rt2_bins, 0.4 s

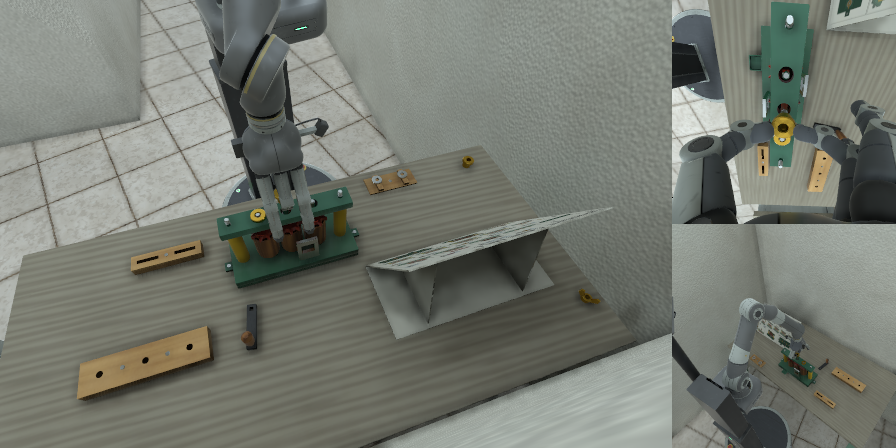R 525 -117 239, 0 0 -100, 99 -15 0, 23, tips 0 -25 159, 30 96 176, 0 22 160, -30 95 176. Base. Camera 976 -217 781, -50 25 -83, 45 89 0

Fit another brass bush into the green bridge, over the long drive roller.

0 128 128 114 128 128 128 241 128 129 128 128 128 128 128 128 128 128 128 128 128 128 128
